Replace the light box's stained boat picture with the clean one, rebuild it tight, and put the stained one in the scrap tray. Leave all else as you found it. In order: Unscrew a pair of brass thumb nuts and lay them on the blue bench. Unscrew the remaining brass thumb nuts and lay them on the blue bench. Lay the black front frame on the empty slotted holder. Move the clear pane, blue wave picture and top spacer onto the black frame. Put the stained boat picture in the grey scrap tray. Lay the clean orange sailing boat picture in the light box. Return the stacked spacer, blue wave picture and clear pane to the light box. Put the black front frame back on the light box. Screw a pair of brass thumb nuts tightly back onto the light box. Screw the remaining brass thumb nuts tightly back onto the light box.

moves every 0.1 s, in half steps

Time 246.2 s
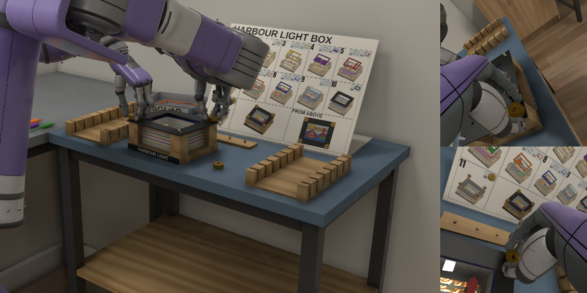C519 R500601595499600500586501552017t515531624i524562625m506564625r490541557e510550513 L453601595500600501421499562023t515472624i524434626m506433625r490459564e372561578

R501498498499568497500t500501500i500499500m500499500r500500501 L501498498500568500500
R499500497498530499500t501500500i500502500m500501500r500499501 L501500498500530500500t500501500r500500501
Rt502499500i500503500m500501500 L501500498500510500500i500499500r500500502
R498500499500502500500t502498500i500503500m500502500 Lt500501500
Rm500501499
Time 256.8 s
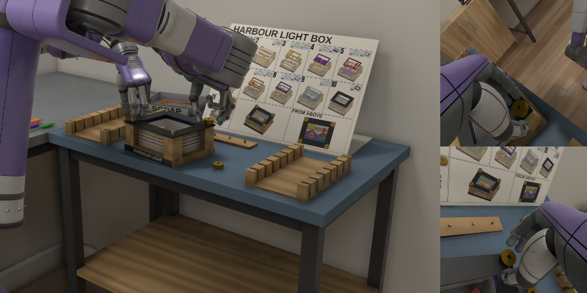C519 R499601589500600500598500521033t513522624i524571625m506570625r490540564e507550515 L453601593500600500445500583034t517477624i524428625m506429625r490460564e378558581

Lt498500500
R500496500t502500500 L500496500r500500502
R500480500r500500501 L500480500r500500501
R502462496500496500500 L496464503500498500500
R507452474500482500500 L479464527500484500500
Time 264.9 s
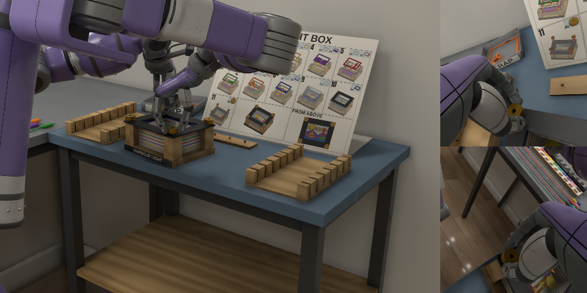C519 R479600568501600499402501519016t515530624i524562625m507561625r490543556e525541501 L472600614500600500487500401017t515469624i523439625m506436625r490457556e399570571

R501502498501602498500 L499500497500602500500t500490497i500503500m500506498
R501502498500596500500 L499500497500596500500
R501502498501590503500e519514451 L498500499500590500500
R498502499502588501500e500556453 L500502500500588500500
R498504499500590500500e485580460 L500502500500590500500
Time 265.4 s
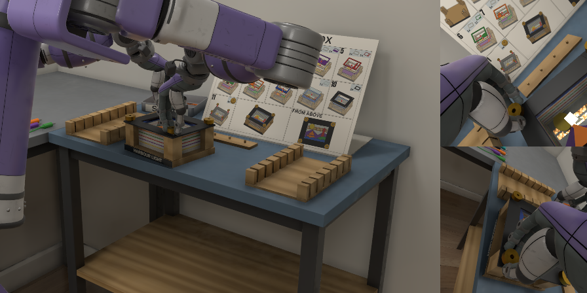C519 R479600568500600499449501586016t513530624i524562625m506561625r490543556e532543486 L471601613499600501417500445016t515469624i524439626m506436625r490457556e382564577

R500502500500596500500t504511497 L498500499498594499500e483458527
R500502500501600498500 L497500501498596499500
R500502500501604498500 L498502504500602500500
R498502499501608498500 L498502504500606500500
R498502499501606498500 L501502503500604500500
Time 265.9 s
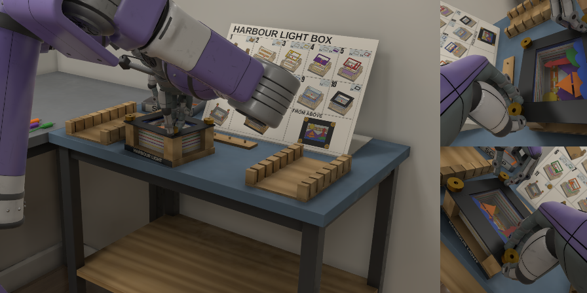C519 R480600568500600499537501593017t515530624i524562625m506561625r490543556e523559488 L471601614500600501405500531016t516469624i524439626m506437625r490457556e386555583

R498502499501574498500 L502500501500572500500
L500500500500532500500
R500502500501506498500
L500500500499500502500
Lt496495498i499503499m500504498
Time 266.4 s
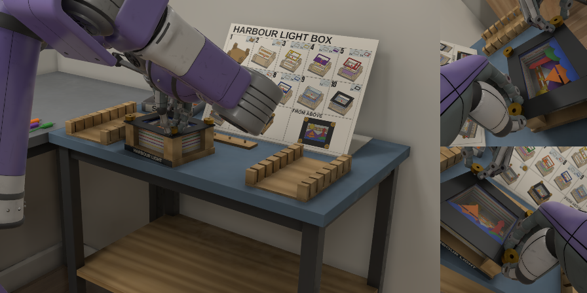C519 R480600568500600500557500582017t515530624i524562625m506561625r490543556e517564493 L471600614501600500414500552016t516469624i524439626m506437625r490457556e395552584

Rt502509498i499495499m499496499 Lt497496499i499502499m500503499
Rt501504499i500498499m500499499 Lt499498500i500501500m500501500
Rt500499500i500501500m500501500 Lt501500500i500499500m500499500
R500502500t500499500i500501500 Lt501501500i500499500
Rt500498500i500502500m500502500 Lt500502500i500498500m500498500
Rt500498500i500503500m500503500 Lt500502500i500497500m500498500
Rt500497500i500503500m500503500 Lt500502500i500497500m500497500
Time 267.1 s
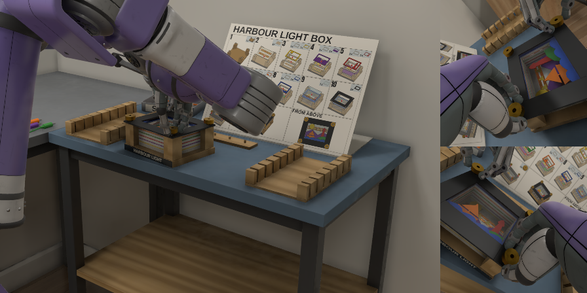C519 R479601568500600500557500582022t514527624i524565625m506563625r490543556e517564493 L471600614500600500414500552022t516472624i524436626m506434625r490457556e395552584

Rt500499500m500504500r500499502 Lt500501500i500496500m500499500r500501502
Rr500499505 Lt499501500r500501505
Rr500499505 Lr500501505
R500500500500496500500t501499500i500502500m500503500r500499505 L500500500500496500500t499502500i500499500m500499500r500501505
R500500500499460502500t501498500r500499505 L500502500500460500500t499503500i500498500m500498500r500501505
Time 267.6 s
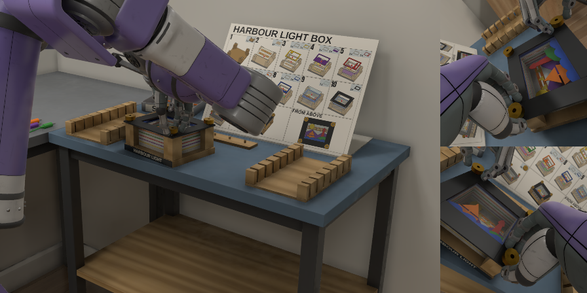C519 R479601568500600500557500582026t514526624i524567625m506567625r490542561e517564493 L471600614500600500414500551026t516473624i524432626m506433625r490458561e395552584

R500500500499416502500i500502500r500499504e555460457 L500502500500416500500r500501504
R501500498499392502500r500499503 L500500496500394500500r500501503e425546476
R499498497499386502500t500501500i500499500 L505498496499390497500t500499500i500502500m500501500r500501502e463570455
R500498500501392503500t500503500m500499500e542434484 L504500500499392497500t500496499i499504499r500501501e490570451
R502498501501402503500t500507499i499496499m500497499r500500499 L501500503499400497500t501492499i499505499m500504499r500500498
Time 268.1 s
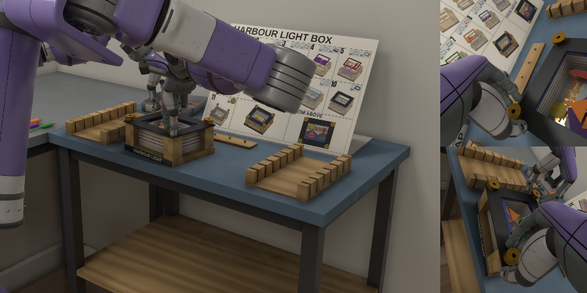C519 R479601567501600498472502596028t515525624i524568625m506569625r490540566e530550484 L472601613500600500406500466027t515474624i524433626m506432625r490460566e382565577

R502498501501406503500t500508498i499496499m500496499r500500497 L501500503500404500500t500499500i500503500m500502500r499500500
R500498500501410503500t500502500i500496500m500497500r500500501 L502500501500408500500t500498501i500504500m500505500r500500501
R502498501501410503500t500498501m500497501 L504500500500410500500t500503500
R501496503501418503500t499496501i500497501m500497501 L504500500500418500500t500499500i500501500m500500499
R499498502501446503500t499500500i500499500m500501500 L502502501499446502500t501494498i500501499m500500499r500500498
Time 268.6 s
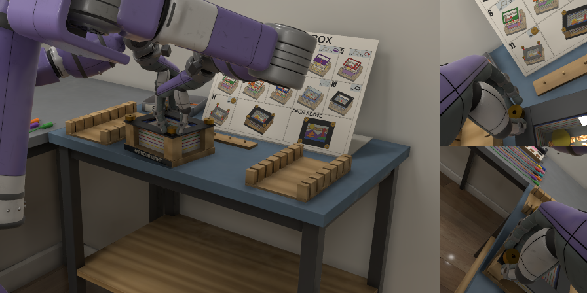C519 R479600568500600499411500546021t515528624i524564626m506565626r490540566e529544492 L472600614501600500460501408021t515473624i523438625m506436625r490460566e392573569

R498500499500484500500t500505499i499498499m500499499r500500498 L501502498499484502500t501488497i499504498m500504498r500500497
R501502498499536497500t501510497i499496498m500497498r500500497 L499502497501538503500t501488497
R501500498499576497500t501509498 L498500499501576503500i500503500r500500497
R498500499500592500500t501506499r500500497e513524450 L500500500500592500500r500500497
R497500501502596501500t501506499i499495499m500496499r500500497e490568451 L499500502500598500500t499491498
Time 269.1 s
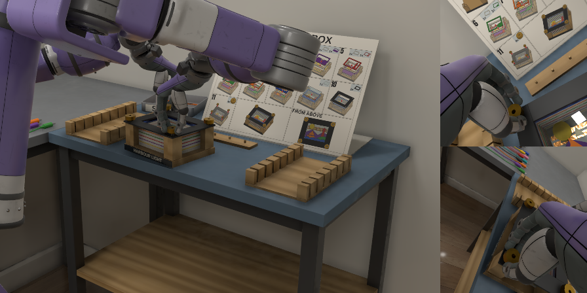C519 R479601567501600499432502573018t514531624i523563625m506565625r490540563e531546487 L472601614500600500431500427016t517470624i523440625m507437624r490460562e386571572

R500500500502600501500t502507499m500495499e464596461 L499500502500600500500t498491498r500500497
R502500501501606498500t503509498i499495499r500500497 L501502503500604500500i499502499
R502500501501610498500m500495498 L500502504500608500500t497491498r500499497
R502500501501616498500i499494498r500501497 L502500505500614500500
R502500501501614498500t501507498i499495498e434548549 L502500505500612500500t497492498
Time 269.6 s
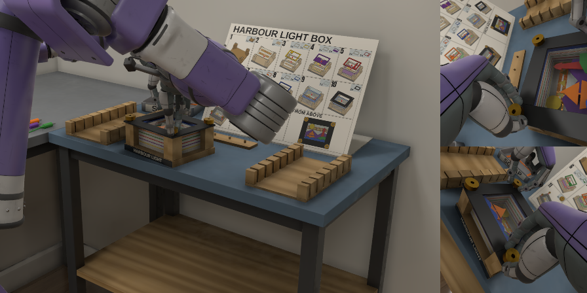C519 R479600567500600499520501598017t515532624i523564625m506564625r490540559e520565484 L471601613499600501401499514016t518470624i523440624m507438624r490459558e387560580

R502500501501584498500t500503499i500498499m500498499r500500499 L503500504498584499500t498497499i500501500m500501500
R503500499501542498500t499499500i500501500m500501500r500499502 L504500502498542499500t500501500i500501500m500499500r500501501
R504500497498478499500t499499500m500502500e521486491 L504500502500478500500t500502500i500499500
R501500498498420499500t499498500i499502500m500503500 L502500501500422500500t499502500i500498500m500498500
R501500498498390499500t499498500i500502500m500503500 L501500498500394500500t499502500i500497500m500497500e433556469
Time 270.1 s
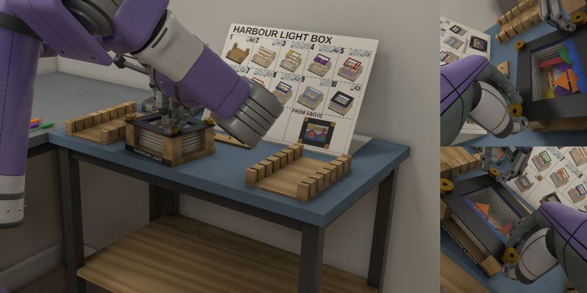C519 R479601568500600499532501595021t515530624i524566625m506566625r490540560e518566487 L472601614499600501403499525020t518472624i523438625m507436624r490460559e390558581

R499500497500384500500t500499500i500501500m500501501 L501500498499388497500t499500500i500499500m500499500e459568453
R500498500501388503500e549436485 L500500500499390497500t500501500
R500498500501394503500 L500500500499396497500t499500500i500498500m500499500r500500503
R502498501501398503500t500503501r500500506 L502498501501400498500t498497500i500501501m500501501r500500507
R502500501501400503500t500502500i500499500m500498499 L501500498500400500500t498496500i500502501m500503501r500500507
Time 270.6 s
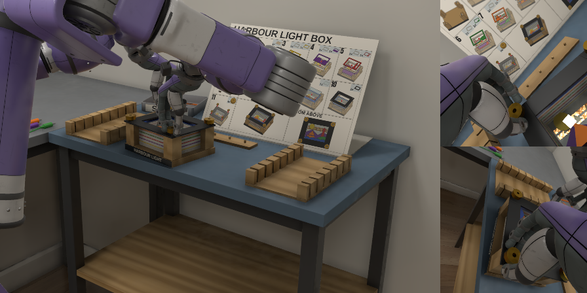C519 R479601567502600499439502579024t515529624i524567625m506568626r490540561e529552484 L472600614501600500425501434023t517472624i524435625m507434625r490460562e386572571

R501498503500400504500t501506498i500496499m500496498r500501503 L501500498499400502500t498496500i500503500
R499496502500422504500t501509497i499494499m500494498r500501497 L501502498499422502500t500498500m499500500
R497496501501458503500r500500497 L500502500499458502500t501495499i500503499m499502499r500500499
R498498499501514498500r500500497 L498502499501512503500t502491498i499503499m499504498r500500497
R498500499499566497500t499505499i500499500m500496499r500500497 L498502499501566503500t501493498m500504498
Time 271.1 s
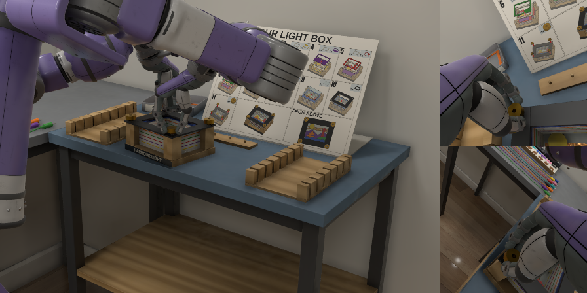C519 R479601567500600499409501542018t516532624i523563625m507566625r490540562e527550491 L472600614500600500465500407018t515470624i524438625m506436625r490460565e395575567

R498500499500596500500e514522444 L499500497499596502500t501492498i499504499m500505498r500500497
R498500499502604501500t500506498r500500497e486566445 L500500500500606500500t499491498i500506499r500500497
R500500500501610498500t501508498i500498499m499495498r500501497e465582459 L500502500500612500500t499491497i500507498m500506498
R502500501501616498500t501509498m499494498 L500500500500616500500t499490497r500500497
R502500501501618498500t501508498i500497499 L500500500498616499500i499505498r500499497
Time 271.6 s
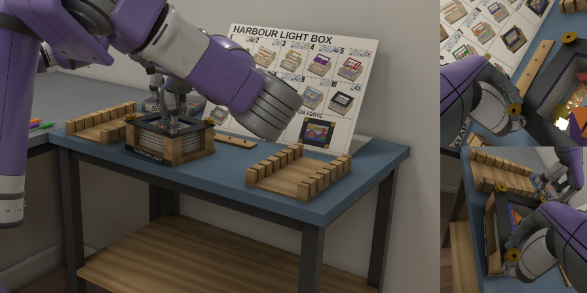C519 R479601567500600499480501598017t515533624i524564625m506566625r490541557e523564481 L472601614499600501403499474016t516469624i524439625m506437625r490460560e384566576

R502500501501620498500i499496499m500493498r500501499 L501502503498620499500
R504498502501616498500t500506498i499497499m500495498e433542550 L502500501500616500500t499492498i499503499m500504499
R504498502501580498500t500502500i499499500m500499500 L502498501500580500500t500497500i500501500m500501500r500501501
R504498500501530498500t499500500i499500500m500501500r500499501 L503500499498530499500t500501500i500499500m500499500
R503500499500462500500t500499500i500501500m500502500 L503500499500464500500t499501500i500499500m500498500
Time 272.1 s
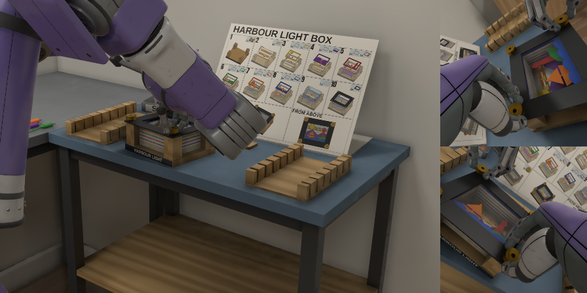C519 R479600568500600500555500584019t516532624i524565625m506566625r490542556e510573489 L472600614500600500412500548018t517470625i524438625m506437625r490460559e397556582

R501500498498408499500t500499500i500502500m500503500e567460459 L501500498500410500500t499502500i500498500m500497500
R501500498500384500500t500498500i500503500m500503500 L501500498499388497500t499502500i500497500m500497500e429552471
R501498498499380502500t499500500i500501500m500501500 L501498498499384497500t500501500i500499500m500499500
R500498500501384503500m500499500e552434491 L501498498499386497500i500499500
R500498500503390504500t499500500i500500501m501499500r500500502 L502500501499392497500t499498500r500500505
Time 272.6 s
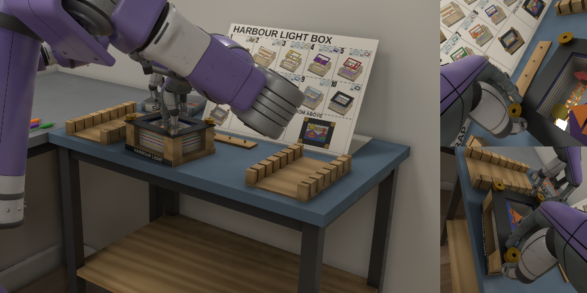C519 R479601567502600498465502594023t515530624i524567625m506569625r490541557e526559482 L472600614500600500409500458023t516473625i524436625m506434625r490460559e383567575

R502498501500392504500t500502500i500496500m501495500r500499509e519448533 L502500501498394499500t499495500i500503500m500504500r500500507
R501498503500392504500t500502500i500495500m500495500 L500500500500392500500
R501496503503408504500t500501500i500498500m500499500 L500500500500406500500t500499500i500501500m500502500
R497496501501442503500t500505498i499498499m500498498r500501500 L501500498500440500500t501495498i499501499r500499500
R499498502500492500500t500510497i499497499m500497498r500500497 L500500500501492503500t501491497i499503499m500503498r500500497
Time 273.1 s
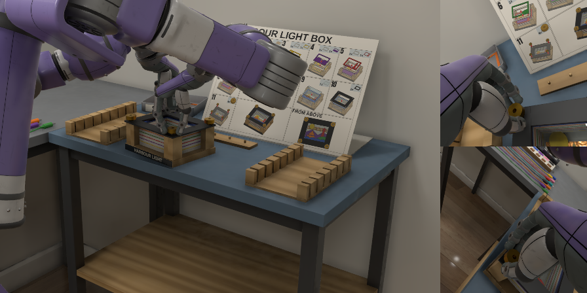C519 R479600567500600499408501538019t516531624i524564625m506566625r490540566e526552492 L472600614501600500469500405019t515470625i524437625m506435626r490460566e395574568

R500500500500550500500t500509498 L500502500501552503500t501488497i499504499m500505498
R498500499500592500500t500504499i500500499m500499500r500500497e510530442 L500502500499594502500t501490497i499504499m500505498r500500497
R497500501500610500500t500505499r500500497e482570441 L498500499499610502500t500490497i499504499r500500497
R499500502501616498500t501506498i500498499m500496498e463580455 L500500500500616500500r500500497
R502500501501620498500t502508498r500500497 L499500502500618500500m500505498r500500497
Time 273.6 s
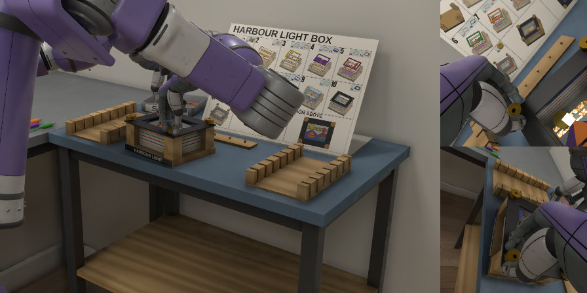C519 R479601567500600498458502591018t515532624i523563624m506567625r490540561e523563481 L472601614499600500412499453016t516468624i523438625m506436625r490460561e384568575

R502500501501618498500t502508498i500497500m500495498 L499500502498618499500r500500497
R502500501501616498500r500501497 L501502503498616499500
R502498501501616498500i499496499 L501500503498616499500t499492498i500503499m500504499r500499498
R503498499501582498500t500503499i499498499m500498499r500500499 L502500501499582497500t499496500i500501500m500501500r500499500
R503500499501544498500t499499500i500500499m500501500r500499502 L503500499499544497500t499500500i500499500m500499500r500500501
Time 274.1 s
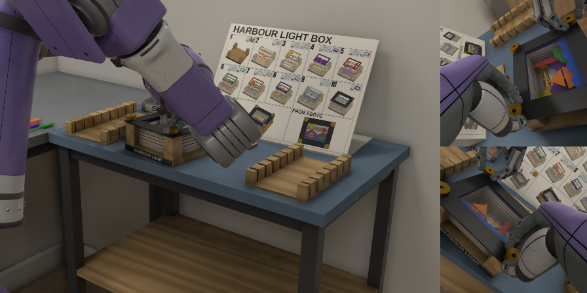C519 R479600568499600499552501585017t517533624i524564625m507567625r490541558e507576487 L472601614500600500411500546017t517469624i524438625m506436625r490459558e395556582

Rt499498500i500501500 L503500499500516500500t499501500m500498500r500501502
R503500499i500501500m500502500 L503500499t499501499i500498500m500498500
Lt499501499i500498500m500498500
Rm500501500 Lm500499500
R500500500500498500500t499499500i500501500m500499500 L501500498500498500500t499500500
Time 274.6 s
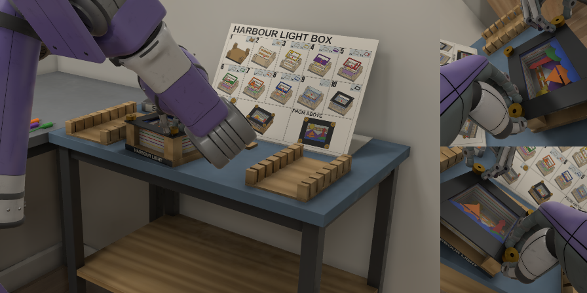C519 R479600567500600500557500582022t516531624i524566625m507569625r490540560e506576488 L472601614500600500414500552022t517472624i524435625m506434625r490460560e398555582

R500500500500462500500t499498500i500502500m500499500 L500500500500462500500t499502500i500498500m500498500
R500500500500416500500i500502500 L500500500500416500500
R501500498500392500500t500496500i500501500r500500501e578452460 L501500498500394500500e430556470
R500498500499384502500t500498500i500498500m500499500r500500503 L501498498499388497500t499501500i500499500r500500505e456562459
R502500501501384503500i500498500r500500504 L500500500499384497500t499498500i500501500r500500506
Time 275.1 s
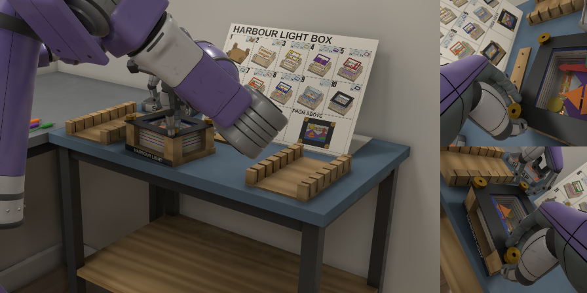C519 R479601567501600498491502600026t516527624i524568625m507568625r490540561e520568481 L472601614499600500401499485026t516474624i524433625m506432625r490460561e385566577

R500498500500386504500m499498500 L502498501499386497500t500493499i500503499m500503499r500499503
R500498500501386503500t499504500i500498500m499496500r500500504e529440531 L501500498501388498500t500496500i500504500m500504500r500500503
R501496503501388503500i500497500m499500500 L500500500500388500500t500497501
R501498503500402504500m500501500 L502500501500400500500t500503501i500498501m500503501
R500498500500436504500t500502500i500497500 L500502500500436500500t500501500i500499500m500501500
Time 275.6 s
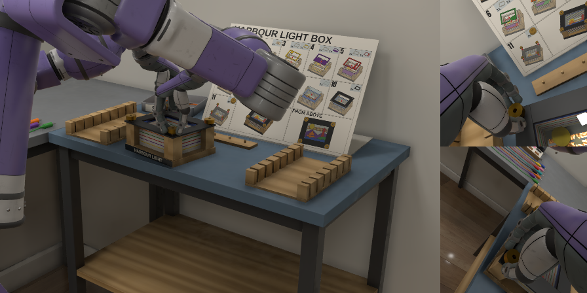C519 R479601567501600499411501546020t515530624i524564625m506567625r490540566e525555490 L472600614501600500460500408020t515471625i524436625m506435625r490460566e393575567

R500498500502486501500t500502499i499500500m500497499r500500499 L500502500499486502500t501496499i500502500r500500499
R499500502501548498500t500507498i499499500m500495499r500500497 L499502497500548504500t501491498i499505499m500503499r500500497
R497502501498594499500t500505499i499500500e506536442 L499502497501594503500t501489497i499506498m500504498
R496500498500612500500t500503499m500498500r500500497e480568440 L498500499500612500500t500492498i500503499r500500497
R500500500501618498500t501504499i500499499m500497499r500500497e464574453 L499500502500618500500t499492498i500504499m500504498r500500497
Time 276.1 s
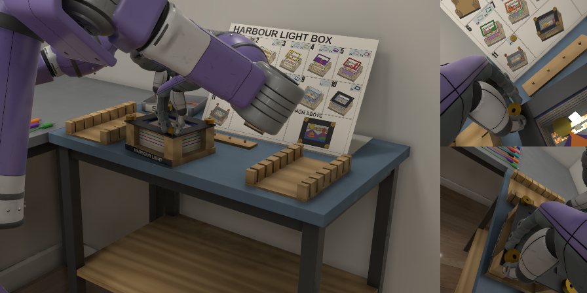C519 R479601567500600499440501580018t514531624i523563625m506566625r490540563e523562483 L472601614499600500424500435017t516468624i523438625m506436625r490460563e386572571

R502500501501618498500t502506499m500496499 L499500502500618500500r500500497
R502500501501618498500t502507498i500498499m500494498r500500497 L499500502500618500500t499491498i499505499m500505499r500500497
R502500501501620498500t501507498i500497499r500500497 L501500503497618501500r500500497
R502498501501618498500t500505498m500495498e428540546 L502500501498616499500t499493498i499504499m500504499
R503498499501582498500t499502500i500499500m500498500r500500501 L502500501499582497500t500497499i500501499m500501499r500500501
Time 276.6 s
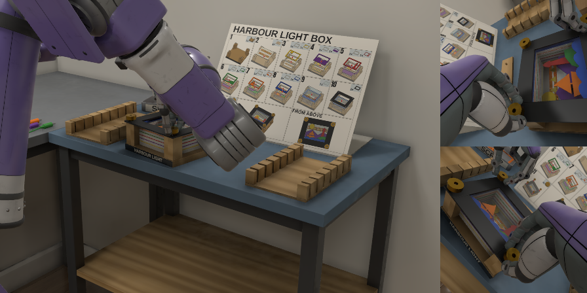C519 R479601568499600499541501591017t517533623i524564625m507566625r490540559e508576485 L472601614499600500406499534017t516469624i523438625m506437625r490460559e393559581

Rt499499500i500501500m500501500r500500502 Lt500499500i501500500m500500499
R503500499498468499500t499498500i500502500m500502500 L503500499500472500500t499500500i500499500m500499500
R503500499498412499500t499498500i499502500m500502500e567464463 L503500499499414502500t499501500i500498500m500498500e437546478
R501500498500384500500t500497500i499502500m500503500 L501500498500388500500t499501499i500497500m500497500
R500500500501382503500t499500500i499500500m500499500 L501498498499384497500t500500499i500499500m500499500
